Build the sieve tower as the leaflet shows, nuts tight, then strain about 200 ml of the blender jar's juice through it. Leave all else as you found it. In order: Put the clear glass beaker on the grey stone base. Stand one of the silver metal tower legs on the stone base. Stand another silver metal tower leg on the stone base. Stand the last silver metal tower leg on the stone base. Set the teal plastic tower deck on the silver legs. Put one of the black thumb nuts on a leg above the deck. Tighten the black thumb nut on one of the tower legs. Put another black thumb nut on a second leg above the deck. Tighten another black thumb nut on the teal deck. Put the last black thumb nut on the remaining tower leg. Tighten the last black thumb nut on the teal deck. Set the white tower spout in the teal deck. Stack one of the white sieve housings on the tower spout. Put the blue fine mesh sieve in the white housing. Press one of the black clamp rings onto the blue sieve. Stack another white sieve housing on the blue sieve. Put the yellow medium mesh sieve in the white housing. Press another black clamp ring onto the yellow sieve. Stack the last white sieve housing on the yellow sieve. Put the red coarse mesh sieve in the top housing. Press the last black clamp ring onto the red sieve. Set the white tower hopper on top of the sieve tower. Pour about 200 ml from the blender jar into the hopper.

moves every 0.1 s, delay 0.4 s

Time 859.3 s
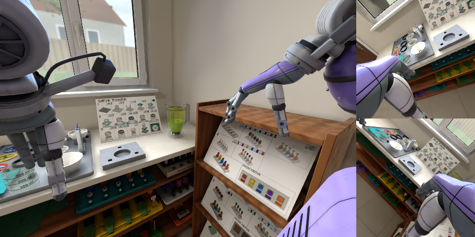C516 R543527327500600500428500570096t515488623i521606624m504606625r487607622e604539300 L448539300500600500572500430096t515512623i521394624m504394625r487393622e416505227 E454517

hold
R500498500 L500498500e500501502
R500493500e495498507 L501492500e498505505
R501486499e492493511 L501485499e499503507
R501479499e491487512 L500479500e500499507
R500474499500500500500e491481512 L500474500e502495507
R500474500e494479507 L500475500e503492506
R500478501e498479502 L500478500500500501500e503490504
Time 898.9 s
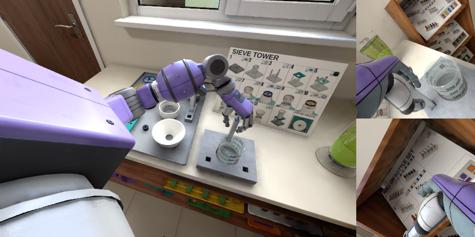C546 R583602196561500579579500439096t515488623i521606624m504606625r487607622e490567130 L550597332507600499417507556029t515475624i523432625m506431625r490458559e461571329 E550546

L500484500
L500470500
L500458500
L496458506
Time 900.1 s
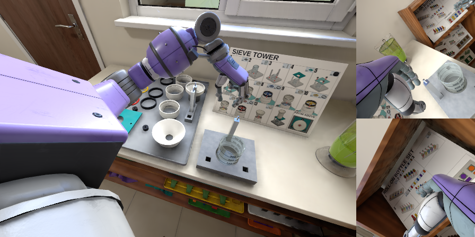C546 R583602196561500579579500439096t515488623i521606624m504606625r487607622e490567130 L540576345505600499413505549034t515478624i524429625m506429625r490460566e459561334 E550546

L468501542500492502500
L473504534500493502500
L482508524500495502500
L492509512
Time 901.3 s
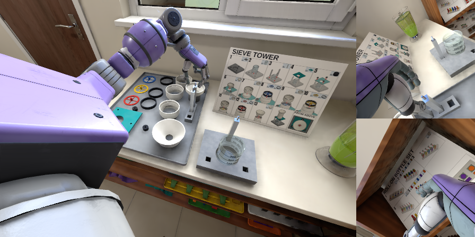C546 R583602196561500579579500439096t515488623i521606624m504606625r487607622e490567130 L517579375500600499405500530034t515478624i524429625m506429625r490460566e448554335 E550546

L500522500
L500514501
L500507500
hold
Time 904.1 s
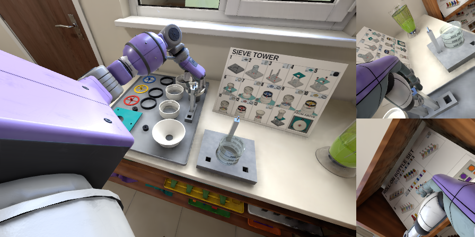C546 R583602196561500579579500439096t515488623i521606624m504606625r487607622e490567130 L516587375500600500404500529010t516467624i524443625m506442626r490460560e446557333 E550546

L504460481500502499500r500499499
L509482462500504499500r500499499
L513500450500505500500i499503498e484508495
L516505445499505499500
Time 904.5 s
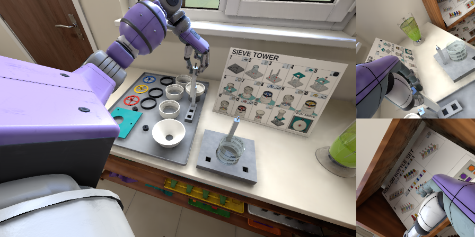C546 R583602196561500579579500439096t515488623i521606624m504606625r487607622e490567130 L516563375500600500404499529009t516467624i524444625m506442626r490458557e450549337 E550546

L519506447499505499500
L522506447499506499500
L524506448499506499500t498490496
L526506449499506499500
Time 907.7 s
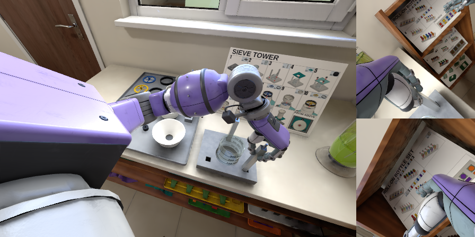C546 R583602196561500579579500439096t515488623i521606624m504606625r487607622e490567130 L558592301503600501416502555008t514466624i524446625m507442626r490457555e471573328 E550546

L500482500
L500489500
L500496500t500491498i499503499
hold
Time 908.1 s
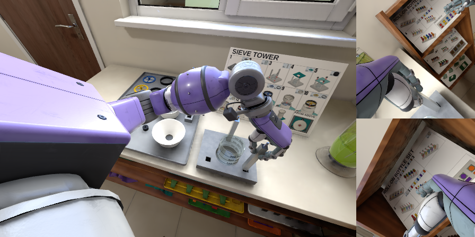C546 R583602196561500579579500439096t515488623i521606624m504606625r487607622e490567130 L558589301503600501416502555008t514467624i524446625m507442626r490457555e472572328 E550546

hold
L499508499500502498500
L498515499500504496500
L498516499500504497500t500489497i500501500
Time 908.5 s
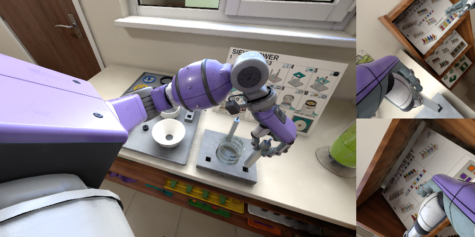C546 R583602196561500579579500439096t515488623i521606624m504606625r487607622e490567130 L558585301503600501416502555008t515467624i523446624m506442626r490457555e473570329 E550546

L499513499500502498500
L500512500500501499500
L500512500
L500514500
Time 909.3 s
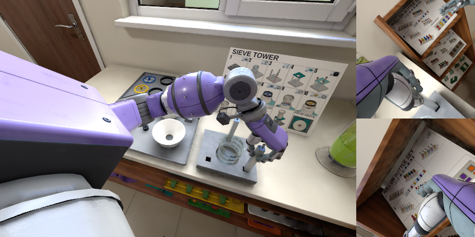C546 R583602196561500579579500439096t515488623i521606624m504606625r487607622e490567130 L558593300508600501419506559007t516467624i523447624m506443625r490457555e469574328 E550546

hold
L500496500t498489497m499507498
L500488500
L501483500
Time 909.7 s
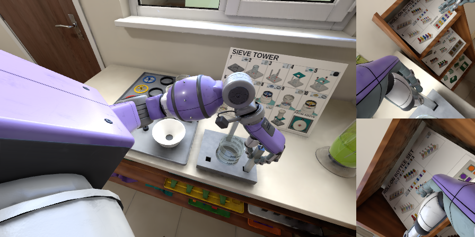C546 R583602196561500579579500439096t515488623i521606624m504606625r487607622e490567130 L558596300508600501419506559007t516467624i523447624m507443625r490457555e468575327 E550546

L500482500t498491497m500510496
L500489500
hold
L500499500
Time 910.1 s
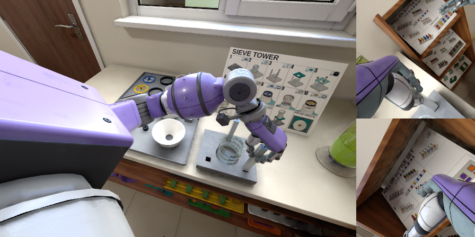C546 R583602196561500579579500439096t515488623i521606624m504606625r487607622e490567130 L557592300507600501419505559007t515466624i523447624m506442626r490457555e469574327 E550546

hold
hold
hold
L501502499
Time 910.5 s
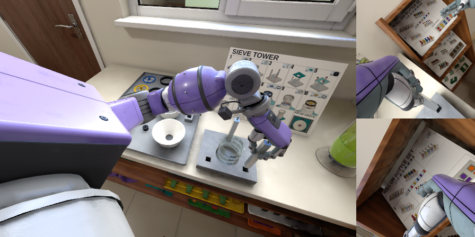C546 R583602196561500579579500439096t515488623i521606624m504606625r487607622e490567130 L558589300507600501419505559007t515467624i523447624m507442626r490457555e470572328 E550546

L501505499500500499500
L501508499
L500510500
L500511500
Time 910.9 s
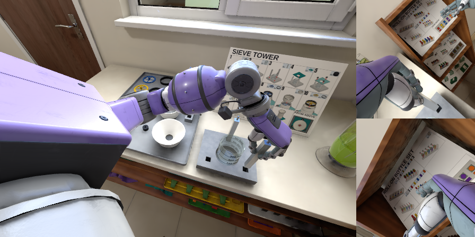C546 R583602196561500579579500439096t515488623i521606624m504606625r487607622e490567130 L558589300507600501419505559007t515467624i523447624m507442626r490457555e470572328 E550546

L500511500
hold
hold
L500500500
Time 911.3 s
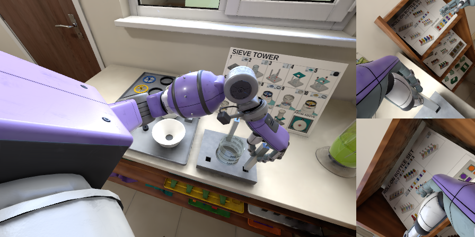C546 R583602196561500579579500439096t515488623i521606624m504606625r487607622e490567130 L558592300508600501419506559007t515467624i523447624m507442626r490457555e469573328 E550546

hold
Lt498492498i500499500m499507497
Lt499497499i500499500m500503499
Lt500501500m500499500
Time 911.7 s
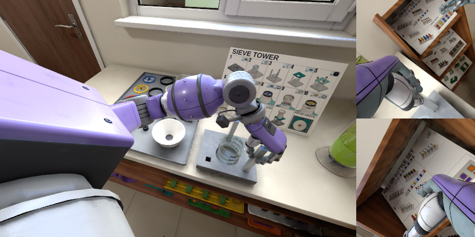C546 R583602196561500579579500439096t515488623i521606624m504606625r487607622e490567130 L558595300508600501419506559007t515467624i523447624m507442626r490457555e468574327 E550546

Lt500501500i500499500m500499500
Lt500502500i500498500m500498500
Lt500502500i500497500m500498500
Lt500505499i500492500m500493499r500501502
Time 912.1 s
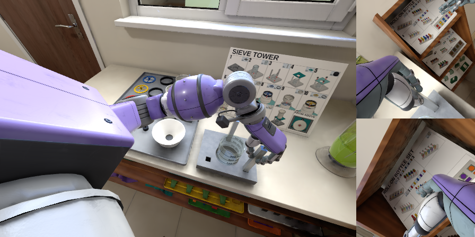C546 R583602196561500579579500439096t515488623i521606624m504606625r487607622e490567130 L558595300508600501419506559009t515468624i523446624m506442627r490457555e468575327 E550546

Lt500510500i500486501m500489499r500501505
Lt500508500i500487501r500503506
Lt500504501r500502506
Lr500501505
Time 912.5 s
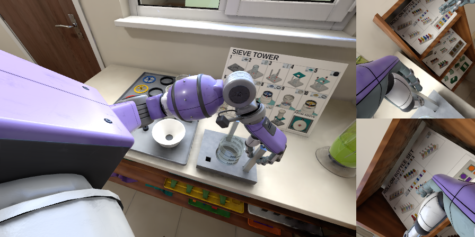C546 R583602196561500579579500439096t515488623i521606624m504606625r487607622e490567130 L558595300508600501419506559014t515470625i523444624m507439627r490457556e468575327 E550546

Lt500499500r500500504
L500498500
L500489500
L500477500
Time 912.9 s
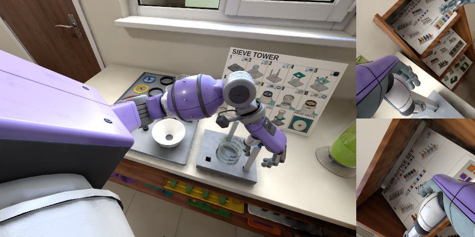C546 R583602196561500579579500439096t515488623i521606624m504606625r487607622e490567130 L558595300508600501419506559034t515478625i523430625m507429626r490460563e468574327 E550546

L500462500
L499455503
L493464516500498501500
L486481531500496501500
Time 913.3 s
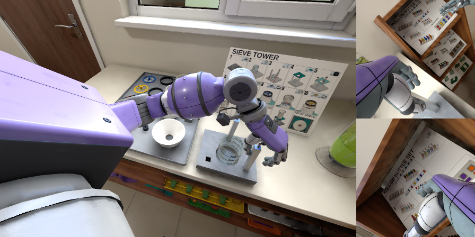C546 R583602196561500579579500439096t515488623i521606624m504606625r487607622e490567130 L558591300508600501419506559034t515477625i523429625m507428626r490460566e469574327 E550546

L481492543500495501500
L479499548499495502500
L478501549499495502500
L478501549500494501500
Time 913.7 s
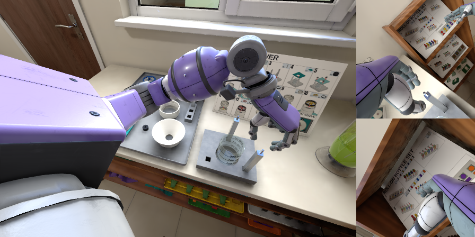C546 R583602196561500579579500439096t515488623i521606624m504606625r487607622e490567130 L556576305508600501418506557034t515477625i523429625m507428626r490460566e472567331 E550546

L478501548500494501500
L478500548500495502500
L478500549500495502500
L479501549500494502500
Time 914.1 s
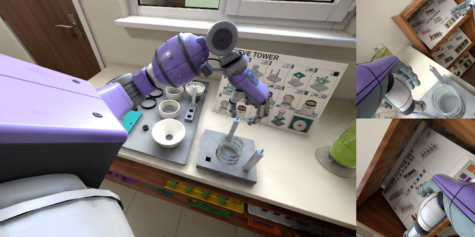C546 R583602196561500579579500439096t515488623i521606624m504606625r487607622e490567130 L547575325506600501414505551034t515477625i523429625m507428626r490460566e462562334 E550546

L479501547500494501500
L479500548501494501500
L478500548501494502500
L478501548500495502500
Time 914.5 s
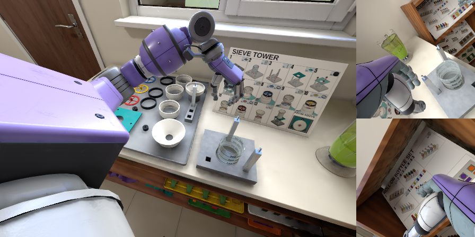C546 R583602196561500579579500439096t515488623i521606624m504606625r487607622e490567130 L536575348503600500410503543034t515477625i523429625m507428626r490460566e453558335 E550546

L479501548500495501500
L480501546500495501500
L485505535500496502500
L491509521501497501500
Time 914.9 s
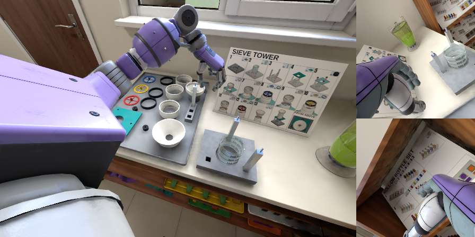C546 R583602196561500579579500439096t515488623i521606624m504606625r487607622e490567130 L528575366502600500407501536034t515477625i523429625m507428626r490460566e452555336 E550546

L496508509
hold
hold
hold
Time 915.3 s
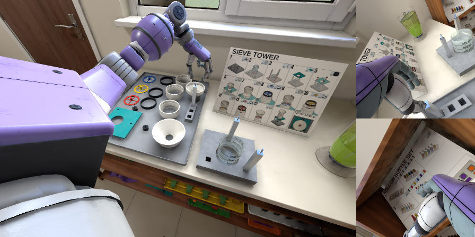C546 R583602196561500579579500439096t515488623i521606624m504606625r487607622e490567130 L520577383500600499405501530034t515477625i523429625m507428626r490460566e457550338 E550546

hold
hold
L500511500500501501500
L500522499
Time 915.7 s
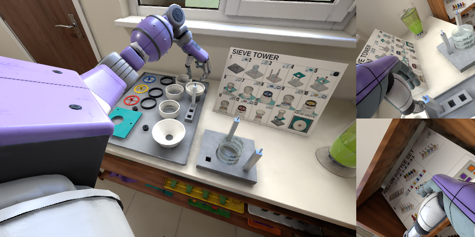C546 R583602196561500579579500439096t515488623i521606624m504606625r487607622e490567130 L520578385500600500404500529034t515477625i523429625m507428626r490460566e458550338 E550546

L500528499e498508499
L500528500500501500500e498507498
L500521500
L500515500
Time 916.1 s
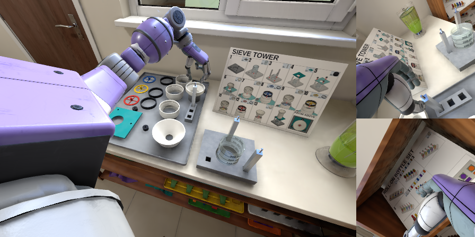C546 R583602196561500579579500439096t515488623i521606624m504606625r487607622e490567130 L520582385500600500405499530034t515477625i523429625m507428626r490460566e458551338 E550546

L500507500500500500500
hold
hold
hold
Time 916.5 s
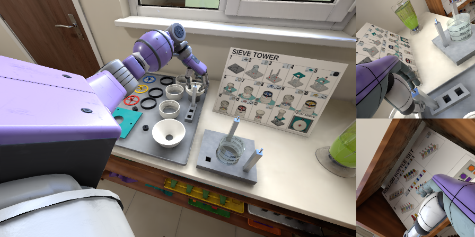C546 R583602196561500579579500439096t515488623i521606624m504606625r487607622e490567130 L520592385499600500405499531034t515477625i523429625m507428626r490460566e457554336 E550546

Lt500494500i500505500m500506500
hold
Li500505500m500506500
Lt500495500i500505500m500506500
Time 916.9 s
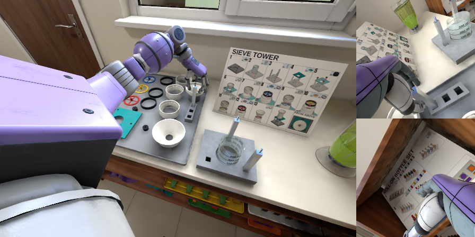C546 R583602196561500579579500439096t515488623i521606624m504606625r487607622e490567130 L520593385499600500405499531034t515477625i523429625m507428626r490460566e457555336 E550546

Lt500496500i500505500m500506500
Lt500496500i500505500m500506500
Lt500495500i500505500m500506500
Lt499500500i500505500m500501499
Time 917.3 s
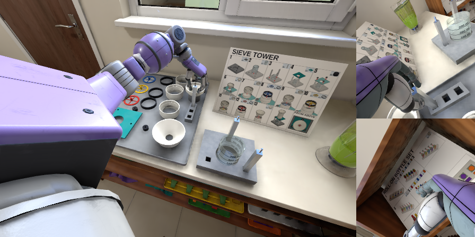C546 R583602196561500579579500439096t515488623i521606624m504606625r487607622e490567130 L520593385499600500405499531022t515472625i523435625m507435626r490460566e457555336 E550546

Lt500497499i500501500m500502499
Lt500492498i500502499m499504498r500500499
Lt501487496i499503498m499506498r500500497
Lt501487496i499505498m499507497
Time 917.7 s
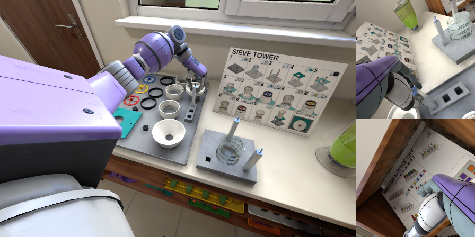C546 R583602196561500579579500439096t515488623i521606624m504606625r487607622e490567130 L520593385499600500405499531013t515469625i523440626m507441626r490460566e457555336 E550546

L500498500t501487496i499506498r500500497
L500494500m500507497r500500497
L500482500t500492498i499505499m500505498
L500464500r500499497
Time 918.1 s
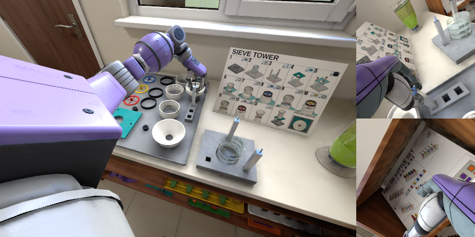C546 R583602196561500579579500439096t515488623i521606624m504606625r487607622e490567130 L520593385499600500405499531012t515467625i523440625m506441626r490460564e457555336 E550546

L500450498r500499497
L500448494t501490497
L502460482500502500500t501488497i499505498m500506498r500499498
L504480464500504499500t501487496i499506498r500499498
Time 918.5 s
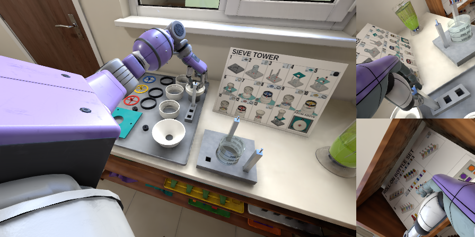C546 R583602196561500579579500439096t515488623i521606624m504606625r487607622e490567130 L520588385499600500405499531012t515467625i523440626m506441626r490460560e457554337 E550546

L505495451499506499500
L505500446499506500500r500499499e473508493
L506500446499506499500m500507497
L506500446499506499500
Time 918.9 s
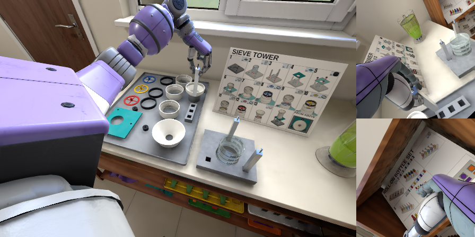C546 R583602196561500579579500439096t515488623i521606624m504606625r487607622e490567130 L520569379500600501405499532011t515467625i523440626m506441626r490458557e457548338 E550546

L505500446499506499500
L505500446498506499500
L506500446498506499500
L506500448499506499500
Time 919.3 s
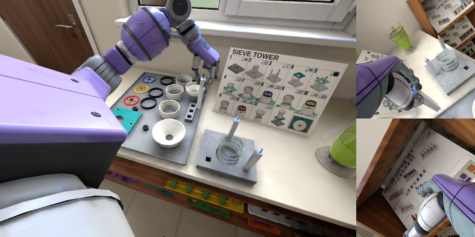C546 R583602196561500579579500439096t515488623i521606624m504606625r487607622e490567130 L523568356501600501409500540011t516467624i523440626m506441626r490457556e446551336 E550546

L506500446499506499500
L506500446499506499500
L505509454499505499500
L504526470499503499500
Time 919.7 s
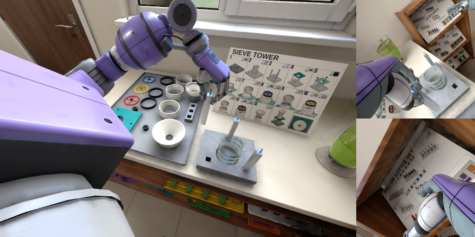C546 R583602196561500579579500439096t515488623i521606624m504606625r487607622e490567130 L525568334501600500412501548011t516467625i523440626m507441626r490457556e441553334 E550546

L502535484
L501533494
L500522499
L500509500
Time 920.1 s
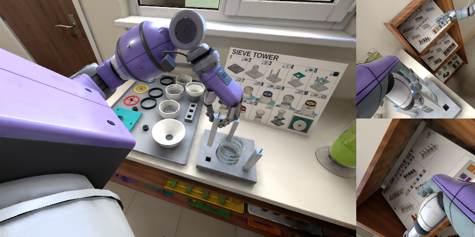C546 R583602196561500579579500439096t515488623i521606624m504606625r487607622e490567130 L527571313502600500416502555011t516467625i523440626m507441626r490457556e441555333 E550546

hold
hold
L501504501500494500500
L501508501500488501500
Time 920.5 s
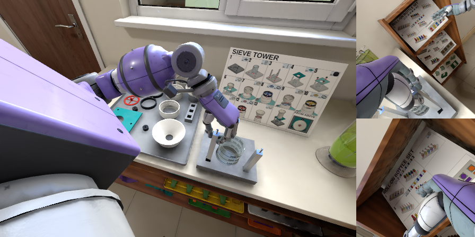C546 R583602196561500579579500439096t515488623i521606624m504606625r487607622e490567130 L527583310503600499417503555011t516467625i523440626m507441626r490457556e438559330 E550546

L500510501500489501500
L500509500501493500500
L500510500
L500511500500499500500
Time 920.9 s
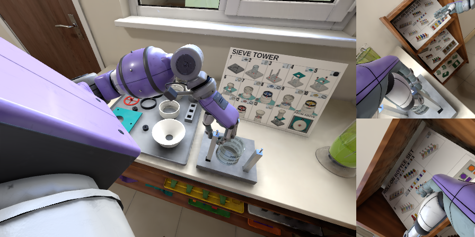C546 R583602196561500579579500439096t515488623i521606624m504606625r487607622e490567130 L528585310503600499414503550011t516467625i523440626m507441626r490457556e437559330 E550546

L500512500
L500510500
L500506500t500488496
hold
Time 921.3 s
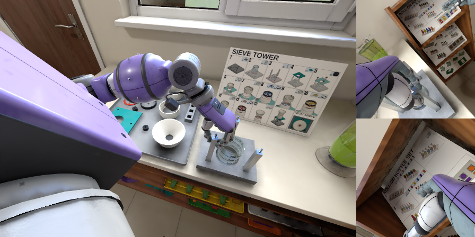C546 R583602196561500579579500439096t515488623i521606624m504606625r487607622e490567130 L528589311502600500409502542011t516467625i523440626m507441626r490457556e435560329 E550546

hold
L500501500t500491497i500505498m500505498
Lt500497499i500502499m500502499
Lt500501500i500499500m500499500
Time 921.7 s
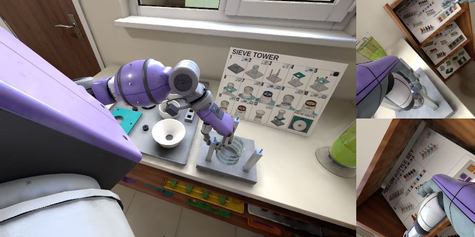C546 R583602196561500579579500439096t515488623i521606624m504606625r487607622e490567130 L528593311502600500409502542011t516467624i523440626m507442626r490457556e434561328 E550546

L500500500t500501500i499498500m500498500
Lt500501500i499498500m500498500
Lt500502500i500497500m500498500
Lt500505500i500495500m500493500r500501502
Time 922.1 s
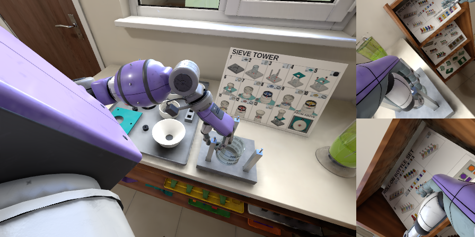C546 R583602196561500579579500439096t515488623i521606624m504606625r487607622e490567130 L528593311502600500409502542012t516468624i524440625m507441626r490457556e434561328 E550546

Lt500510500i500490500m500488500r500501505
Lt500514500i500486500m500485499r500501505
Lt500517500i500484500m500484499r500501506
Lt500518500i501483500m499483500r500501505
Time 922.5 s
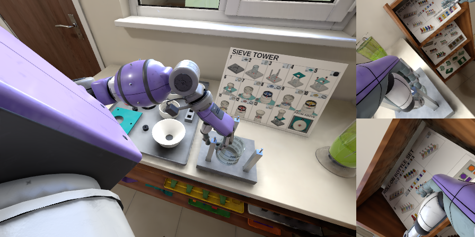C546 R583602196561500579579500439096t515488623i521606624m504606625r487607622e490567130 L528593311502600500409502542017t515470624i523437625m507439626r490457556e434561328 E550546

Lt500516500i500484500m499484500r500501504
Li500489500
Lm500495500
L500498500
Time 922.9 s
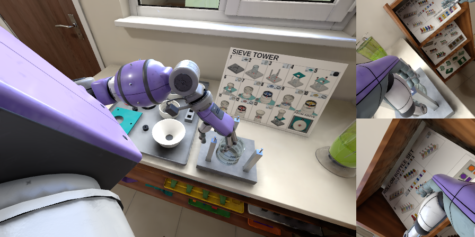C546 R583602196561500579579500439096t515488623i521606624m504606625r487607622e490567130 L528593311502600500409502542052t515487625i523420626m507420625r490459563e434561328 E550546

L500488500
L500476501
L499463503
L497457508
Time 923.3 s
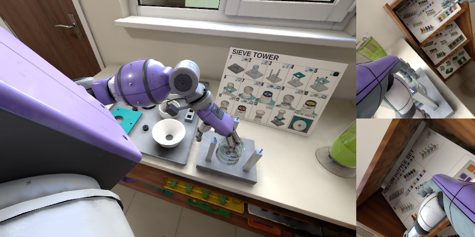C546 R583602196561500579579500439096t515488623i521606624m504606625r487607622e490567130 L528593311502600500409502542078t515500625i523407626m506407625r490460565e434561328 E550546

L490471525500499500500
L482493542500498501500
L476508549500498501500e472474494
L474514548500498500500
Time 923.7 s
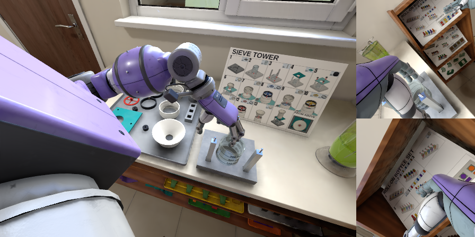C546 R583602196561500579579500439096t515488623i521606624m504606625r487607622e490567130 L527581311502600500409502542078t515500625i523407626m506407626r490460565e436558330 E550546

L470517545500498500500
L468519540
L469518535500499501500e487435495
L472515529501498501500e495442496
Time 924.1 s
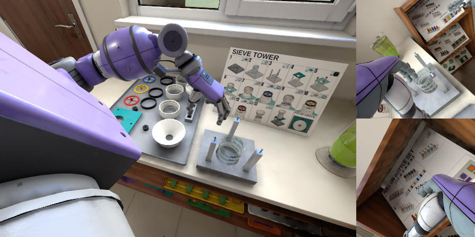C546 R583602196561500579579500439096t515488623i521606624m504606625r487607622e490567130 L519578329502600500408501540078t515500625i523407626m506407626r490460566e429549330 E550546

L470514527e496463494
L462517526501498500500e495477493
L455521524500498500500e494481492
L451520520500498501500
